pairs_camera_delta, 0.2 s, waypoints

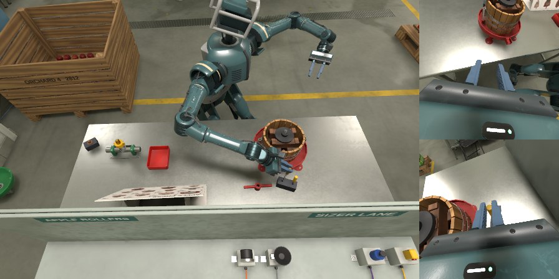R 348 127 1009, 84 38 39, -12 83 -54, 12. L 569 -351 1255, -30 95 13, -91 -32 27, 34. Base. Camera 1116, -5 -55 -84

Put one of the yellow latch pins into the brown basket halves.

R: position x=+0 y=+1 z=+1 rotation rx=+0.0 ry=+0.0 rz=+0.0 grip=-12 | L: position x=+0 y=+0 z=+0 rotation rx=+0.0 ry=-0.1 rz=+0.0 | base forward=+0 left=+0 turn_left=+0.0
